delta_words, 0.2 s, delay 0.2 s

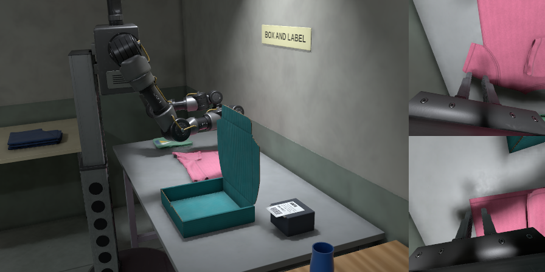R 124 690 1815, 5 98 -16, -95 0 -30, 22. L 79 674 2121, 22 97 -8, -96 23 13, 24. Base. Camera 781, -1 30 95, 100 4 0

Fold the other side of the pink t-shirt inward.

R right 1 down 6 near 1 tipaway 0 open 3 L right 9 down 6 near 2 cw 1 tipleft 1 B500500500
